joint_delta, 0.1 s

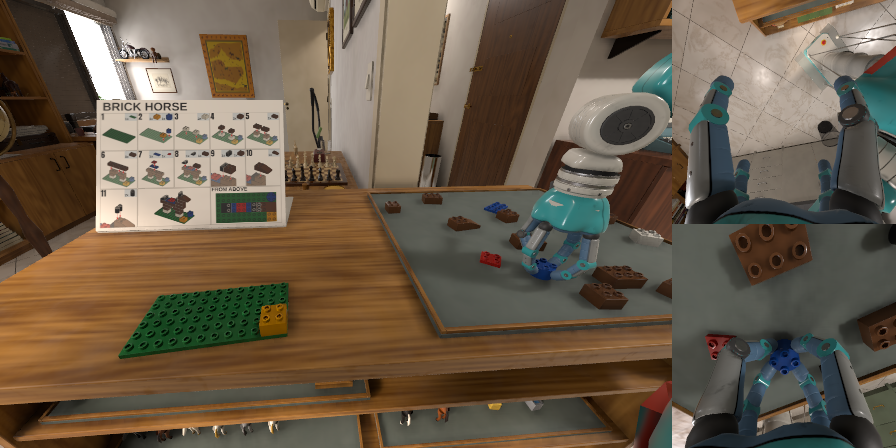R joints 61 113 -108 127 -100 41 46, 214 -513 857, 0 2 -100, -95 33 1, 27, tips 0 -19 123, 20 0 123, 0 21 122, -20 0 123. L joints 127 89 -79 108 -47 114 -35, 305 327 1307, -1 0 -100, 0 -100 0, 126, tips 0 73 123, 73 0 123, 0 -73 123, -73 0 123. Torso joints 476. Base. Head -35 28. Camera 151 -53 1098, 72 -51 -46, -58 -82 0

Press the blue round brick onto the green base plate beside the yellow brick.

R500501500501500500499483t500529479i461500468m500461469r540500467 B500500500 E500500
